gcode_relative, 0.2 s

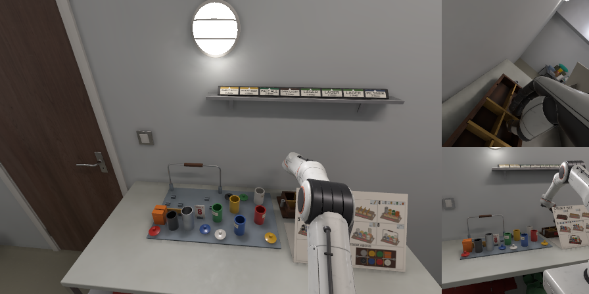R 764 -246 62, -2 -5 -100, 4 -100 5, 20, tips 22 46 177, 33 87 178, 9 87 178, -14 57 94, -31 55 84. Base. Camera 34 163 785, 87 7 -49, 8 -100 0

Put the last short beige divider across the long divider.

G91 G1 X-0.7 Y8.1 Z20.3 A0.0 B0.0 C1.2 S19.6
